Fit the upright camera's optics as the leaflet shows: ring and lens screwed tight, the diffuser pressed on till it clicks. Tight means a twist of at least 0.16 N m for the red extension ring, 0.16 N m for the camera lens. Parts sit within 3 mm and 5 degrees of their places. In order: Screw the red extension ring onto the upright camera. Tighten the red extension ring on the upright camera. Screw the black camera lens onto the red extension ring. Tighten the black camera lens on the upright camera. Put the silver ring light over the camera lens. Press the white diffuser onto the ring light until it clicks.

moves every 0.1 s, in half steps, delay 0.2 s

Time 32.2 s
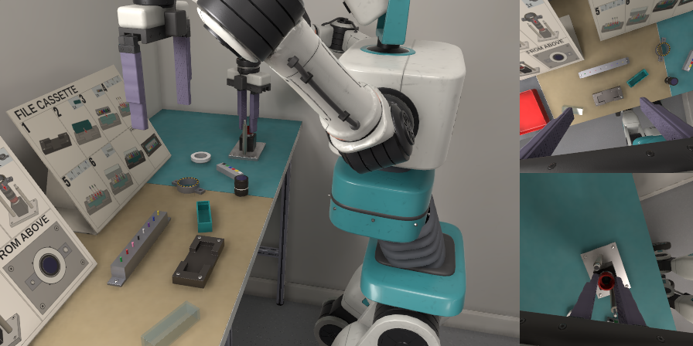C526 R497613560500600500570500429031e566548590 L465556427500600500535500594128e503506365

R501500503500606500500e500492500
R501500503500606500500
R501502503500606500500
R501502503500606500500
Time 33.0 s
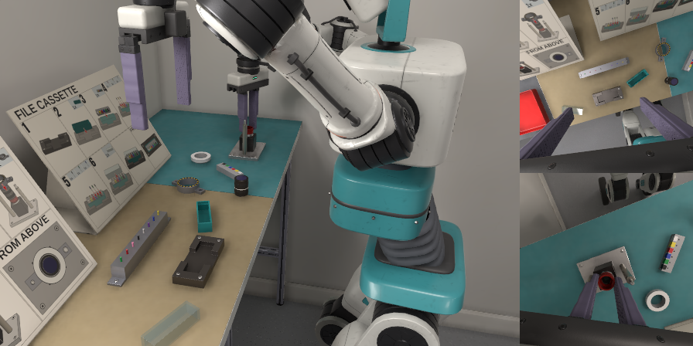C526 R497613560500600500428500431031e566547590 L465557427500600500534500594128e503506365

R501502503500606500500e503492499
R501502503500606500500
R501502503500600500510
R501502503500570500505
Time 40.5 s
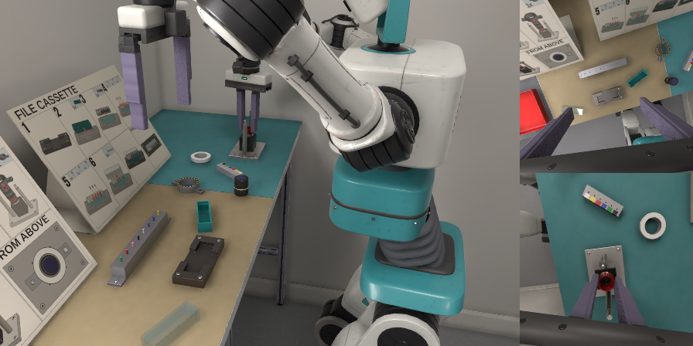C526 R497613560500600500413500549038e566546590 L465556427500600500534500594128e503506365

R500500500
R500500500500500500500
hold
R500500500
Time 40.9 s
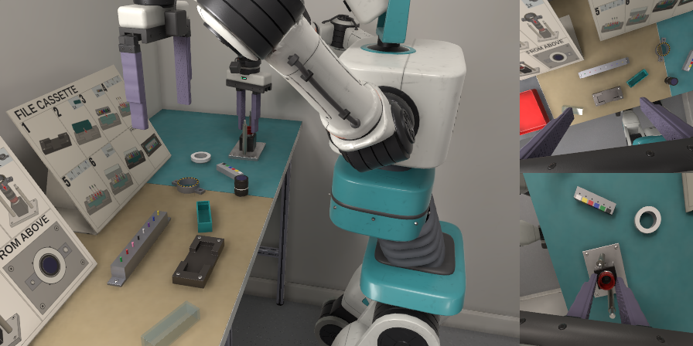C526 R497613560500600500416500555036e566546590 L465556428500600500535500594128e503506365

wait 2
R500500500500456500500
R500500500500412500500
R500500500500398500500
R500500500500396500500e500496500
R499500502502396501500
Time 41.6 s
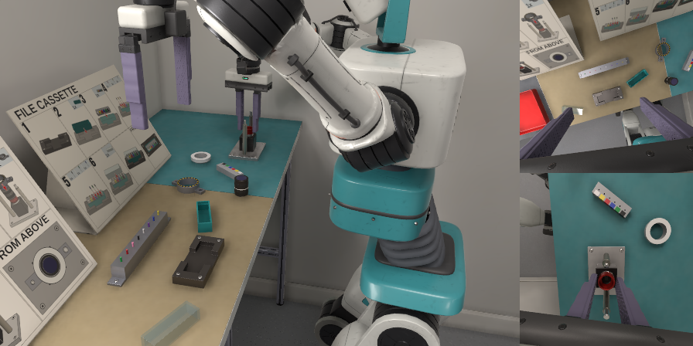C526 R497613560500600500403500525036e566546590 L465556427500600500534500594128e503506365

R500500500502396501500
R500502500500396500500
R500500500500396500500
R500500500500396500500
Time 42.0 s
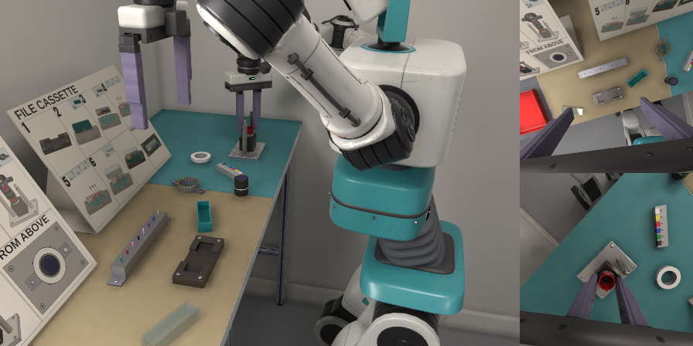C526 R497613560500600500414500449036e566547590 L465557427500600500534500594128e503506365

R500500500500396500500
R486500504499394502500e498496499
R496504502499394497500
R500498500500394500500
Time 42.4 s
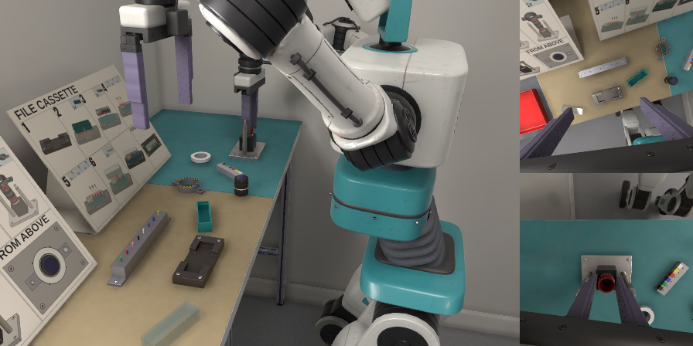C526 R497613560499600500475500403036e566548590 L465556427500600500535500594128e503506365

R498498503500396500500
R500500500500396500500
R500500500500396500500
R501500498500396500500e500498500
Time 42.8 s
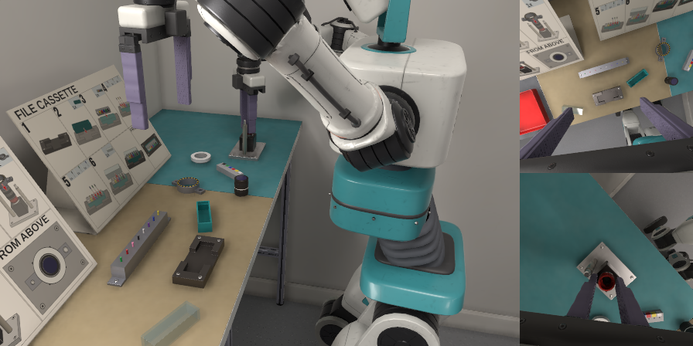C526 R497613561500600500552500415036e566548590 L465556427500600500535500594128e503506365

R500500500500396500500
R500500500500394500500
R502502501500396500500
R500500500500396500500
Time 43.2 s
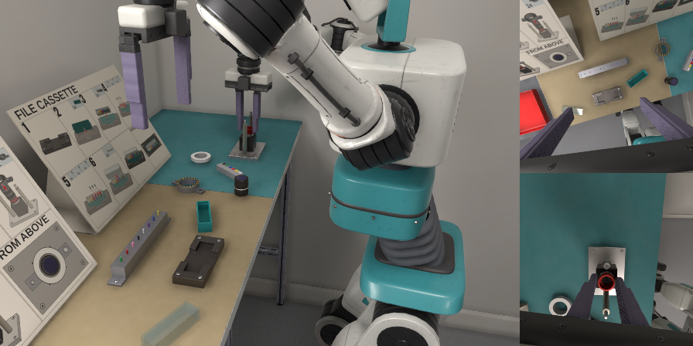C526 R497613560500600500597500477036e566548590 L465556428500600500535500594128e503505365

R500500500501396498500e498496499
R500500500501396498500
R500500500500396500500
R500500500500396500500
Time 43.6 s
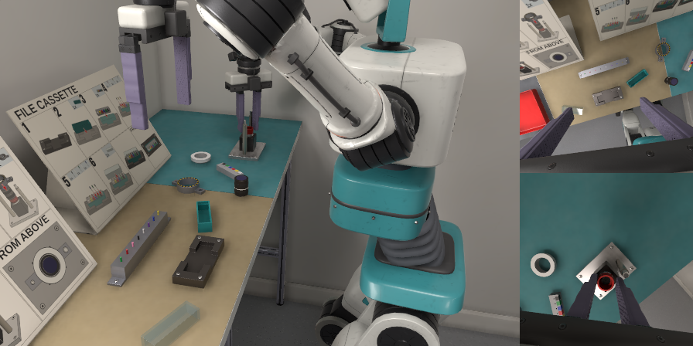C526 R497613560500600500585500553036e566549590 L465557427500600500534500594128e503506365

R499500502500402500464
R496500502500430500500
R498500499500462500500
hold
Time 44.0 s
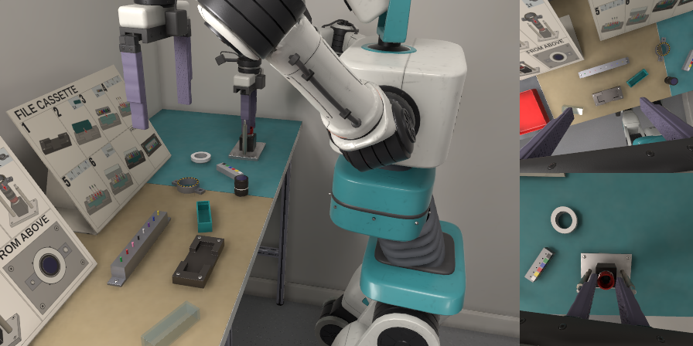C526 R497613561500600500523500597036e566550590 L465556427500600500535500594128e503506365

hold
hold
hold
hold
R501500503500544500500e498494499
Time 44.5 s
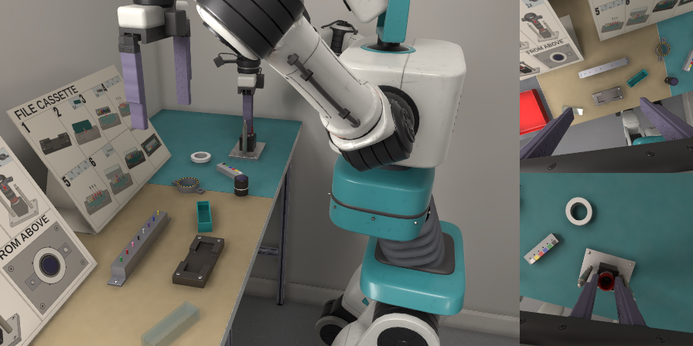C526 R497613560500600500507500600031e566550590 L465556427500600500534500594128e503506365

R501500503500588500500
R501500503500604500500
R502500501500606500500
R502500501500608500500e498494499
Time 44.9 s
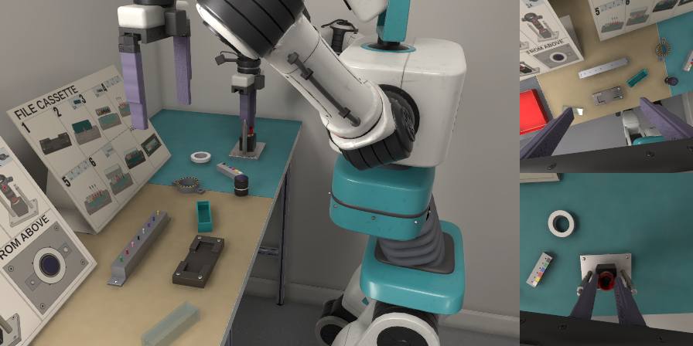C526 R497613560500600500547500588031e566549590 L465556427500600500535500594128e503505365

R502500501500608500500
R502500501500608500500
R502500501500608500500
R502500501500606500500e498496499
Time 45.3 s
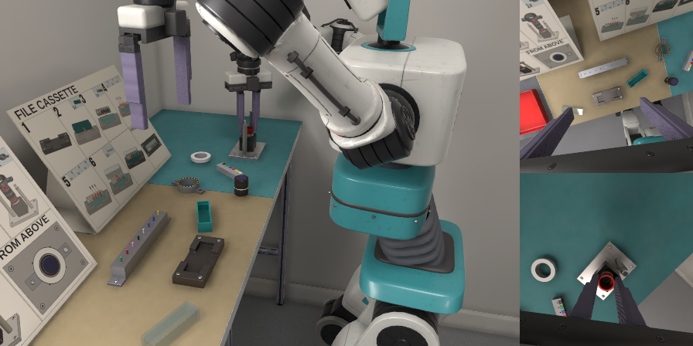C526 R497613560500600500596500527031e566549590 L465557427500600500535500594128e502505364

R500500500500606500500
R500500500500606500500
R499500502500606500500e503492499
R499500502500606500500
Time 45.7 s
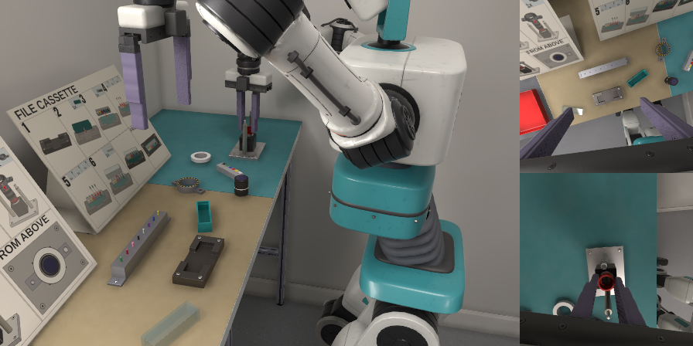C526 R497613560500600500586500449031e566549590 L465556427500600500535500594128e502505364

R499500502500606500500
R499500502500606500500
R499500502500606500500
R499500502500606500500
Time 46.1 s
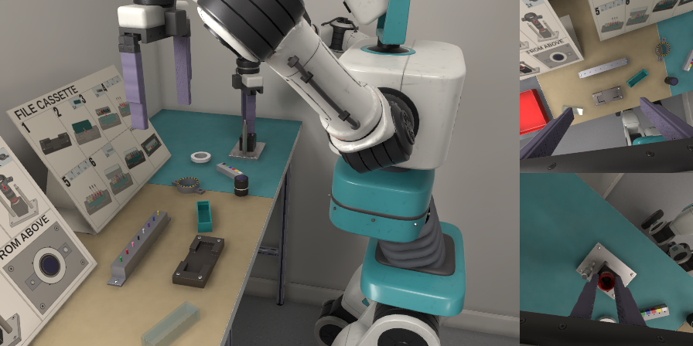C526 R497613560500600500524500403031e566548590 L465556427500600500535500594128e503506365

R499500502500606500500e500494500
R499500502502606501500
R499498502502606501500
R501498503500606500500
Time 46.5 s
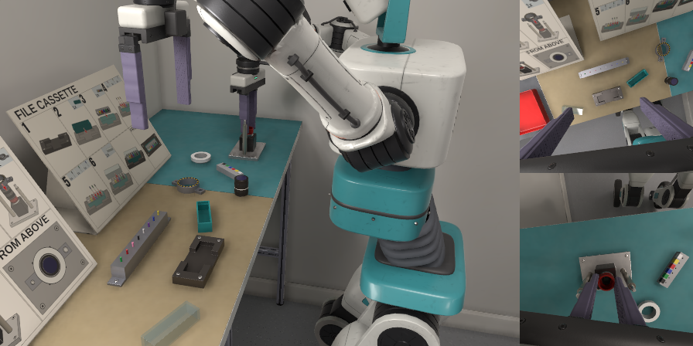C526 R497613560500600500446500416031e566547590 L465556427500600500534500594128e503506365

R501498503500606500500e503490499
R501498503502608501500
R501498503502608501500
R500500500500608500500
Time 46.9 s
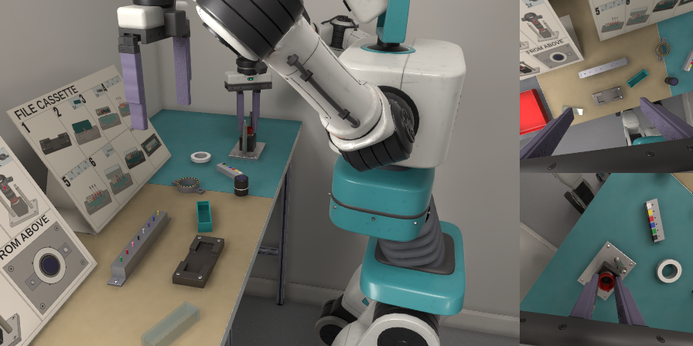C526 R497613560500600500402500479031e566546590 L465557427500600500534500594128e503506365

R500500500498602499500
R500500500500566500500
R500500500500524500500
hold
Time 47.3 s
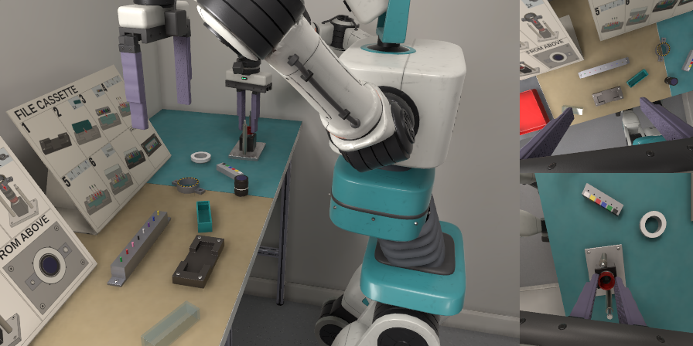C526 R497613560500600500414500551031e566546590 L465556428500600500535500594128e503506365

hold
R500500500500504500510
R500500500500504500506
hold
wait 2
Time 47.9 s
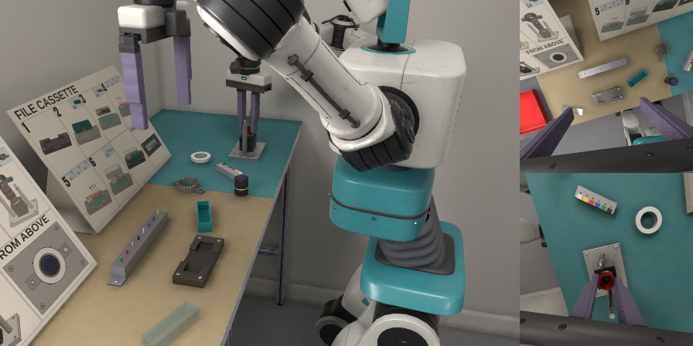C526 R497613560500600500416500554032e566546590 L465556428500600500535500594128e503506365

hold
R500486500
R500462500
R500440500
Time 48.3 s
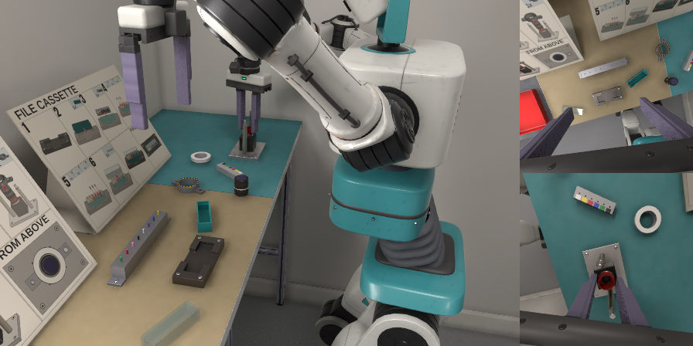C526 R497613560500600500416500555036e566546590 L465556428500600500534500594128e503506365

R500426500
R498426487500492500517
R498436467500480500500e482466487
R499462442501468498500
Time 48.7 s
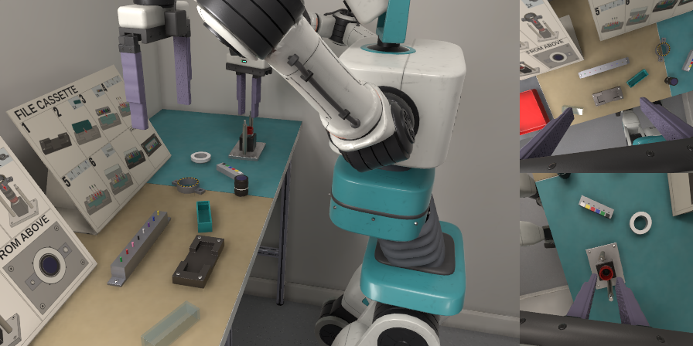C526 R497599560500600500416500554036e566542589 L465556428500600500534500594128e503506365

R499496417501454498500
R499518405500446500500
R497524401498444499500
R497524401498446499500
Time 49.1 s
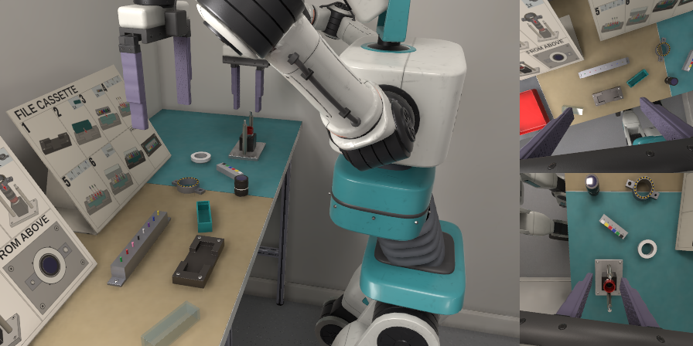C526 R496594546500600501404500528053e560537586 L465557427500600500534500594128e503506365

R499524401498446499500
R499524401500444500500
R497524401499444502500
R497524401497444501500e443504451
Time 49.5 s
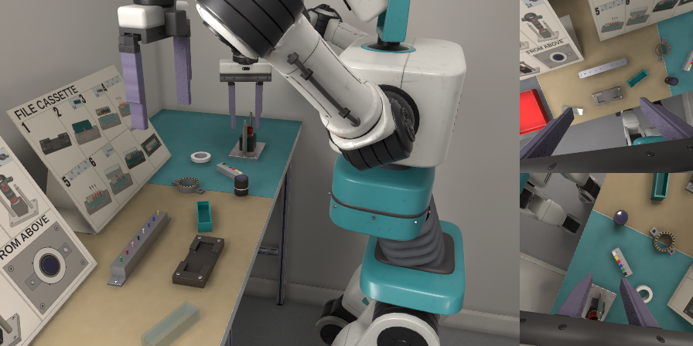C526 R496599524501600501401501487053e548538579 L465556427500600500534500594128e503506365

R498522402498446499500e442502444
R499524409498450499500e448504445
R498526423499458502500e458512453
R499526449499470502500e472514468
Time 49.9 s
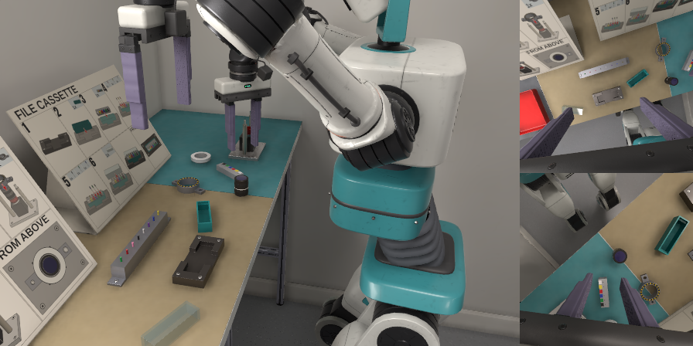C526 R495604502501600501415501447053e535539568 L465556427500600500535500594128e503506365

R500524477
R500518496
hold
hold
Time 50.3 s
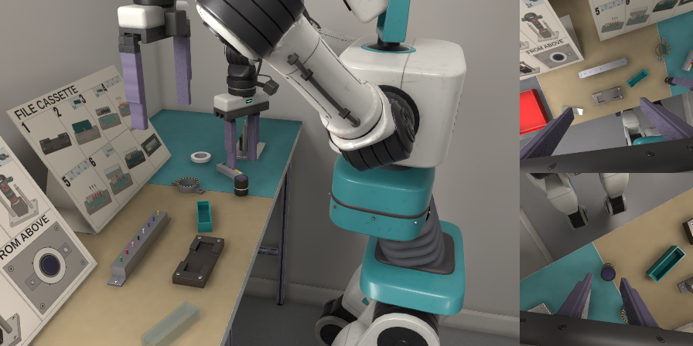C526 R495610493500600501426501433053e528541560 L465556427500600500534500594128e503506365

hold
R498516496
R496532495
R498540496
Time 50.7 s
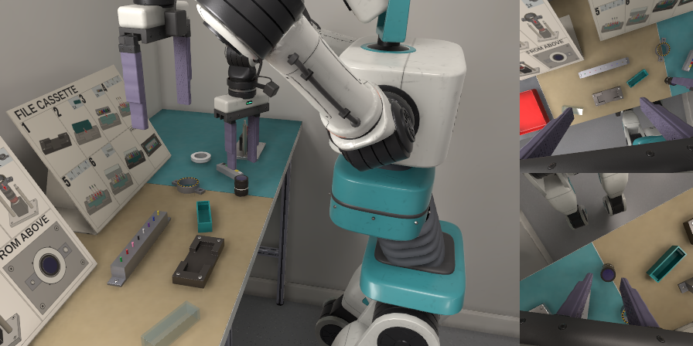C526 R495610493500600500426500433053e528542561 L465556427500600500534500594128e503506365

R499540497
R501536498
R500530500
R500518500
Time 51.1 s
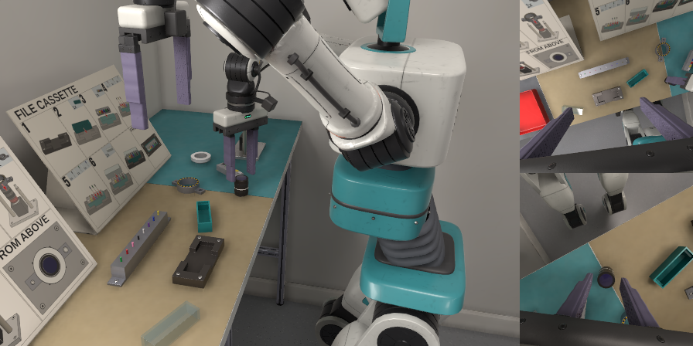C526 R495619492500600500426500433053e527546560 L465556427500600500534500594128e503506365

R500506500
hold
hold
R500500500500498500460
R500500500500498500460
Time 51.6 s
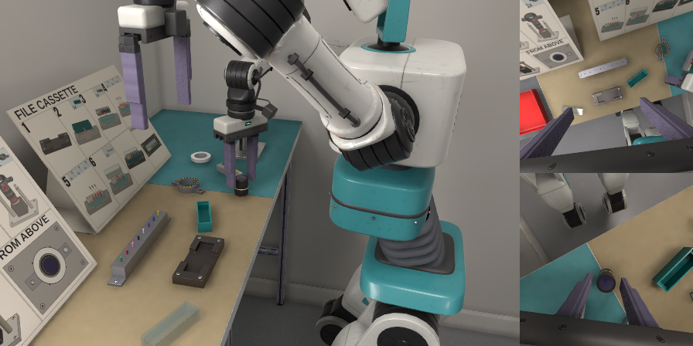C526 R495622492500600500426500433053e527548560 L465556427500600500534500594128e503506365

R500500500500500500460
hold
R500500500500500500460
R500500500500500500466
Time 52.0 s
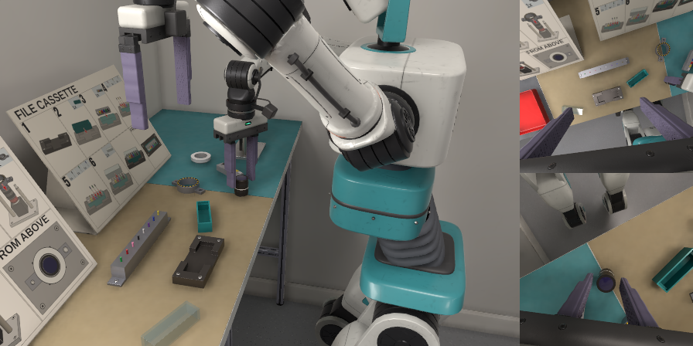C526 R495622492500600500426500432040e527548560 L465556427500600500534500594128e503506365

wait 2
R500486500
R500462500
R500436504500498500500
R500418509500492500500
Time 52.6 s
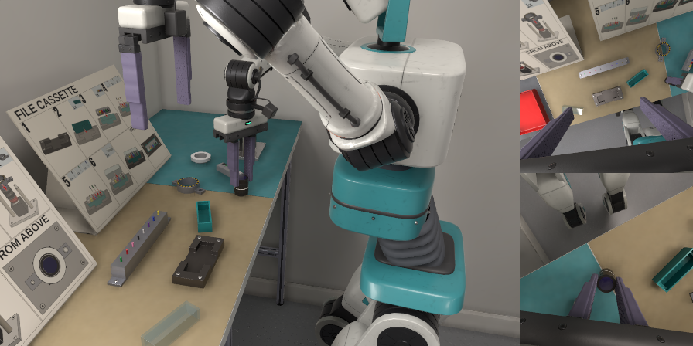C526 R495621492500600500426500432034e527547560 L465557428500600500534500594128e503506365

R500418525498476499500
R502428549498456499500
R502444568500442500500
R503464575503436499500
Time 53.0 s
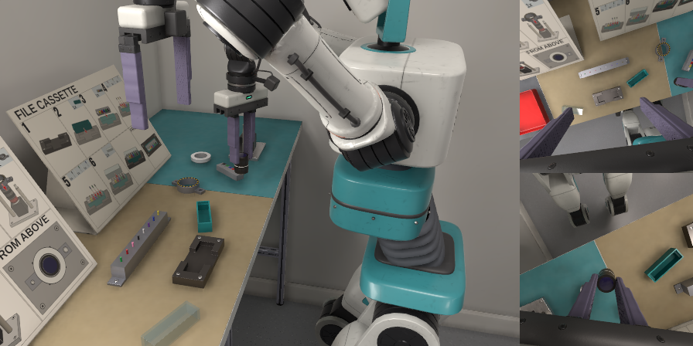C526 R495605495500600500433500426034e529540562 L465556427500600500534500594128e503506365

R502476577503432499500
R501480579500430500500
R502480582500428500500
R502480582500428500500
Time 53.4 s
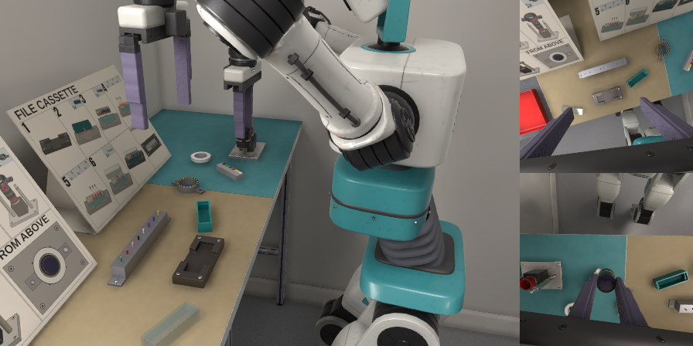C526 R495596511500600500474500404034e538539572 L465556427500600500535500594128e503506365

R501480579502430501500
R501478579502430501500e543500529
R503478580501428498500e544482523
R503480580501428498500e542482519
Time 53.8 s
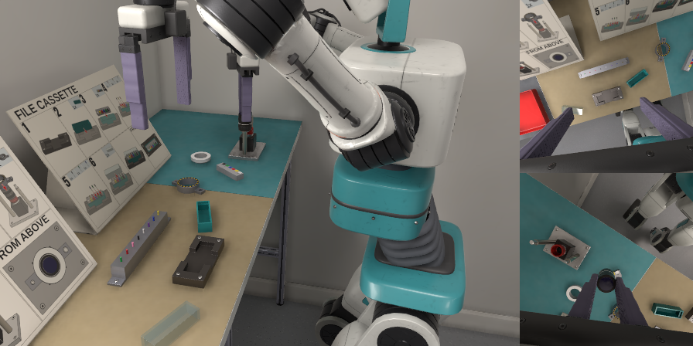C526 R496591529499600499527500404034e548542580 L465556428500600500535500594128e503506365

R501480579502430501500e537496519
R501478579502430501500e537490516
R501488574500434500500e534488513
R503502564500442500500e524506511
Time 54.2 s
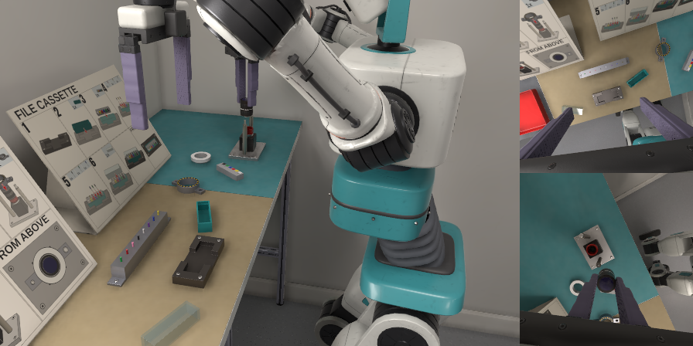C526 R496587546500600500572500431034e557540585 L465556427500600500535500594128e503506365

R502514545502460501500e516512509
R500520521502482501500
R500516504
R501508498
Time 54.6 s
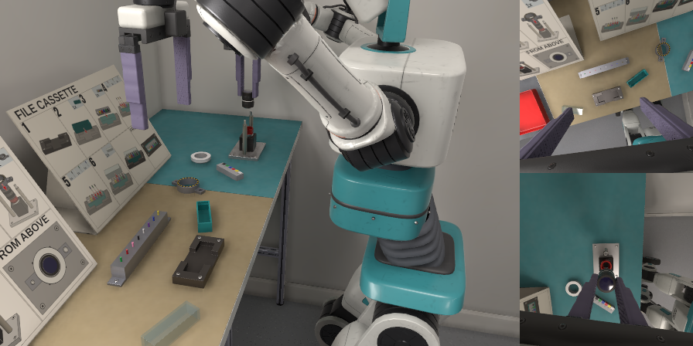C526 R497587560500600499594500466034e564540588 L465556428500600500534500594128e503506365

hold
R500500500
hold
R500510500
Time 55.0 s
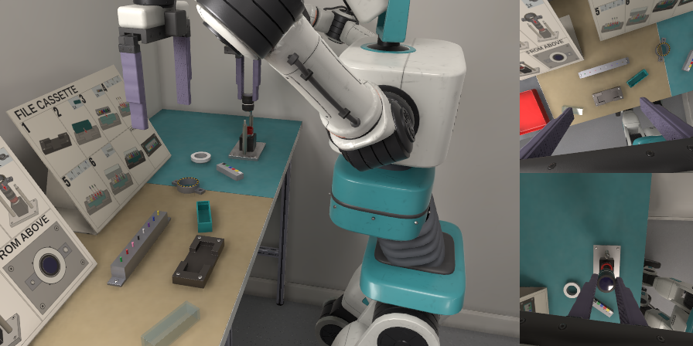C526 R497589560500600500595500468034e564541588 L465556428500600500534500594128e503506365

R500528500
R500544500
R500552500
R500544500
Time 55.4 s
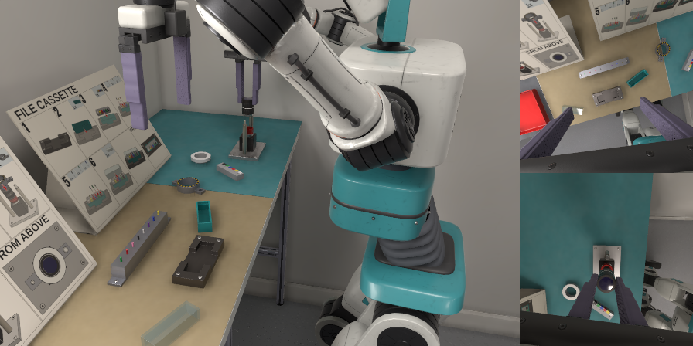C526 R497593560500600500595500468034e564542588 L465556427500600500534500594128e503506365

R500528500
R500518500
R500514500
R500510500
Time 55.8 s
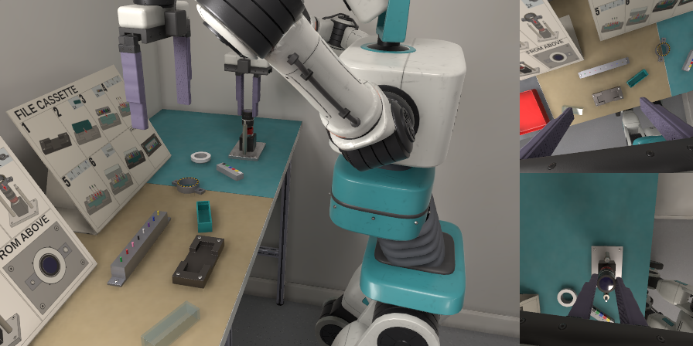C526 R497602561500600500595500468034e565546589 L465556428500600500535500594128e503506365

hold
hold
R499504502500544500500
R499506502500590500500
R500506500500606500500e500496500
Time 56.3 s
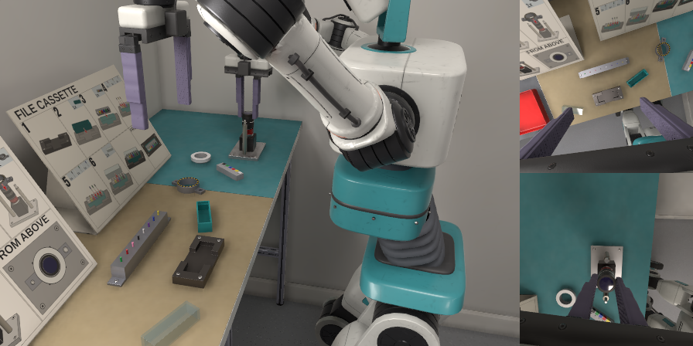C526 R497603560500600500595500468034e565546589 L465556427500600500535500594128e503506365

R500506500500608500500
R500506500500608500500
R500506500500608500500
R500506500500608500500e503492499
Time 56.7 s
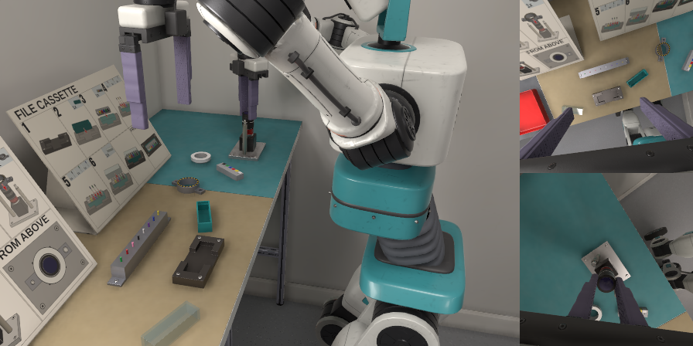C526 R497603560500600500550500413034e565545589 L465556427500600500535500594128e502505364

R500506500500608500500
R500506500500608500500
R501506498500610500500
R499506497500610500500
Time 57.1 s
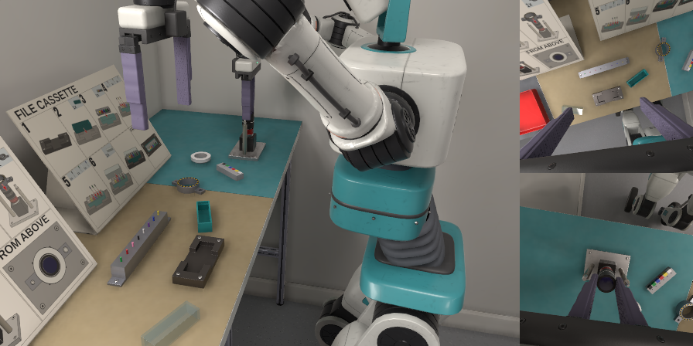C526 R497603560500600500471500404034e566544589 L465557427500600500534500594128e503506365

R498506499498608499500
R498506499498608499500e503490499
R498506499500608500500
R498506499500608500500
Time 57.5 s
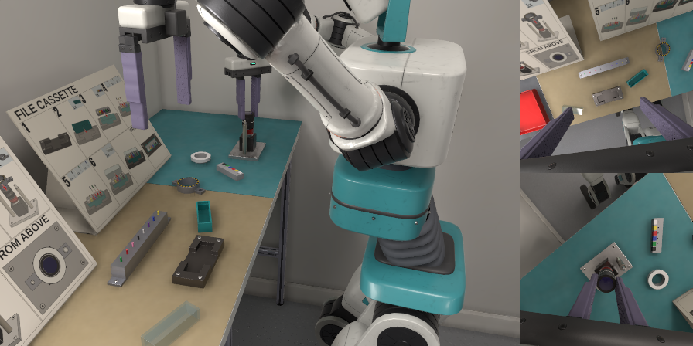C526 R497603560500600500411500455034e565544589 L465556427500600500535500594128e503506365

R498506499500608500500
R498506499500608500500
R498506499500600500500
R498506499500564500500
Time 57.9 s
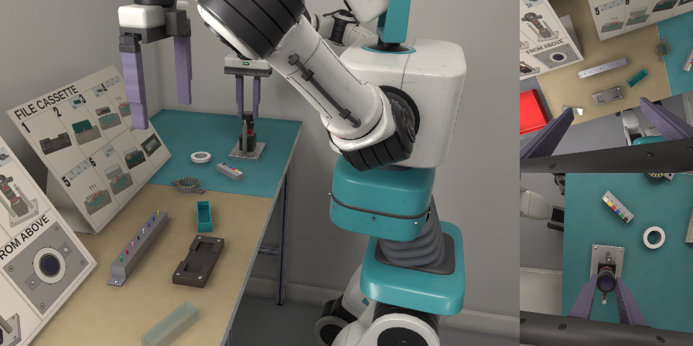C526 R497603560500600500406500534034e565542589 L465556427500600500535500594128e503506365

hold
hold
hold
R497506498500502500510
